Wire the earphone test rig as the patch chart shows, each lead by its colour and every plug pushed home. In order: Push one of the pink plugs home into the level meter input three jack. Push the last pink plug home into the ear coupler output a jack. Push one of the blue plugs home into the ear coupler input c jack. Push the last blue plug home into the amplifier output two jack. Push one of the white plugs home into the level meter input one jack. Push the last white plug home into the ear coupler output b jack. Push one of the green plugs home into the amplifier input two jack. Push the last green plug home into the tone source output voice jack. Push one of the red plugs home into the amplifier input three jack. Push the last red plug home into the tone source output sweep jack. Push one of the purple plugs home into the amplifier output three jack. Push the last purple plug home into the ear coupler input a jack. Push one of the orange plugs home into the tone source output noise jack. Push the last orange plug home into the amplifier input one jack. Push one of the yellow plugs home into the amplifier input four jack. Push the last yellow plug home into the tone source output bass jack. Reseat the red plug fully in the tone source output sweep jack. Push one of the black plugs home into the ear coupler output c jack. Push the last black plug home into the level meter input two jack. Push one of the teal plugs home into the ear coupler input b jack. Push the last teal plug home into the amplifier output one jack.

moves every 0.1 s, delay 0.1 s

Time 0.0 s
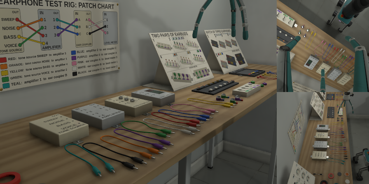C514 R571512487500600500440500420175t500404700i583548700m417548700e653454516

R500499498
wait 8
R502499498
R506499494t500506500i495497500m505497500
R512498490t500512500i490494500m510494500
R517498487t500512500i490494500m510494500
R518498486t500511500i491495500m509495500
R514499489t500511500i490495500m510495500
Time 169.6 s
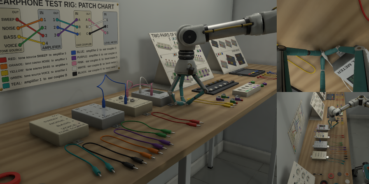C514 R544585512500600500410500544011t500488666i511507666m490505666e630496480

R512499487
R513499485500497500500
R514499485500497500500i496496498m504500499
R514499484500497500500
R515499484500497500500
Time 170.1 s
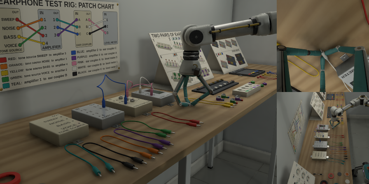C514 R548585508500600500409500541011t500488666i511507667m490505666e635496479

R514498485500497500500
R514498485500497500500
R513498486
R510498489500498500500
R507499491
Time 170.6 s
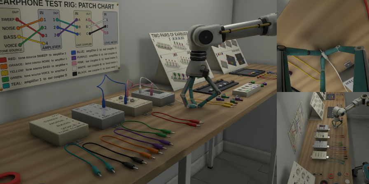C514 R554585503500600500407500537011t500488666i512506667m490505666e641496477

R504499494
hold
hold
hold
hold
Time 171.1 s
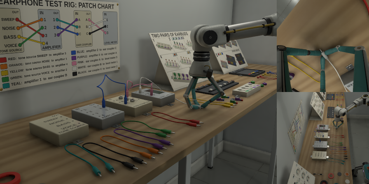C514 R556585501500600500407500536011t500488666i512506667m490505666e643496476

Rt500501500i497498499m501500500
R500498499t500499500i499500500m501500500
Ri501500500m499501500
Rt500498500i502501500m499501500
Rt500498500i502501500m498502500
Rt500497500i502501500m497502500
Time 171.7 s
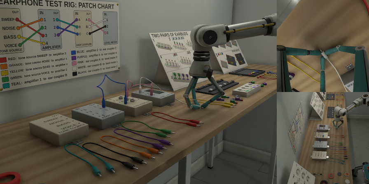C514 R556585501500600500407500536014t500486666i513507667m489506667e643496476

Ri503502500
hold
Rt500499500i501501500m497501500
Rt500498501m497502500
hold
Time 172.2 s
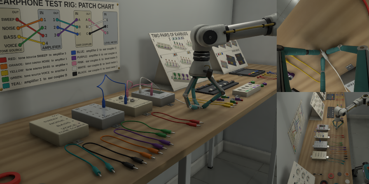C514 R556585501500600500407500536022t500483666i517509667m486508667e643496476

hold
R500498499
R500497499t500499501
R500493499
R500487499
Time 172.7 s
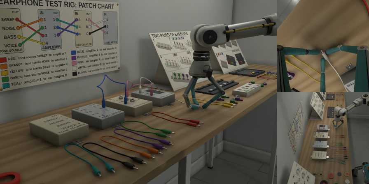C514 R556585501500600500407500536025t500481667i517509667m484510667e643496476

R500481499500502499500
R500479501499505498500
R499479503497510496500
R499481507496516494500e484492505
R499483508495520493500m500500501
